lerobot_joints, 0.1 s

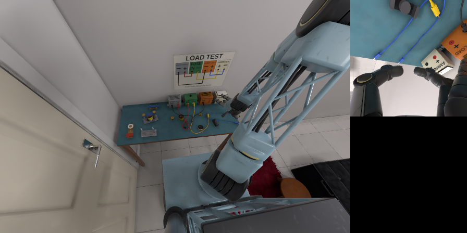R joints 45 27 10 140 9 -18 -70, 512 -309 911, 42 -27 -86, 85 45 27, 23, tips 0 -24 158, 30 125 157, 0 22 160, -30 123 158. Torso joints 520. Camera 12 195 1664, 55 -8 -83, -15 -99 0
{"j1.pos": 44.6, "j2.pos": 27.4, "j3.pos": 10.5, "j4.pos": 140.3, "j5.pos": 9.3, "j6.pos": -17.7, "j7.pos": -70.4, "grip.pos": 15, "thumb_x.pos": 0.0, "thumb_y.pos": -24.2, "thumb_z.pos": 157.7, "index_x.pos": 30.3, "index_y.pos": 124.8, "index_z.pos": 156.9, "middle_x.pos": 0.0, "middle_y.pos": 22.2, "middle_z.pos": 160.0, "ring_x.pos": -30.3, "ring_y.pos": 123.2, "ring_z.pos": 158.4, "t1.pos": 520.2}

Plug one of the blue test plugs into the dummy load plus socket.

{"j1.pos": 47.8, "j2.pos": 27.2, "j3.pos": 8.5, "j4.pos": 136.9, "j5.pos": 14.7, "j6.pos": -8.1, "j7.pos": -63.7, "grip.pos": 15, "thumb_x.pos": 0.0, "thumb_y.pos": -24.1, "thumb_z.pos": 157.8, "index_x.pos": 30.3, "index_y.pos": 125.3, "index_z.pos": 156.4, "middle_x.pos": 0.0, "middle_y.pos": 22.6, "middle_z.pos": 159.9, "ring_x.pos": -30.3, "ring_y.pos": 126.5, "ring_z.pos": 155.0, "t1.pos": 520.2}
